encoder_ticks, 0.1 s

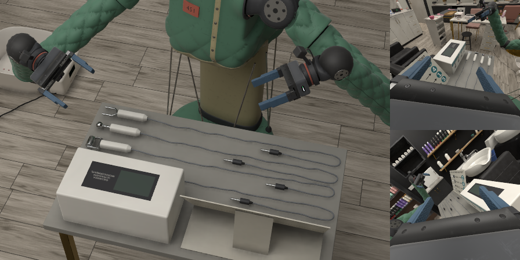R joints 45 33 -16 117 -80 64 3, 717 -110 330, 20 97 -12, 88 -23 -42, 110. L joints 19 63 22 134 -75 68 -21, 555 361 366, 57 -75 -35, -82 -50 -27, 110. Torso joints 528. Camera 1683 737 1595, -58 -29 -76, -44 90 -1
2563,2421,1865,3379,1141,2780,2084,110,2260,2768,2301,3569,1200,2825,1806,110,528

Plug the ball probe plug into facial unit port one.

2563,2421,1865,3379,1141,2780,2085,110,2314,2799,2213,3575,1222,2798,1781,110,527
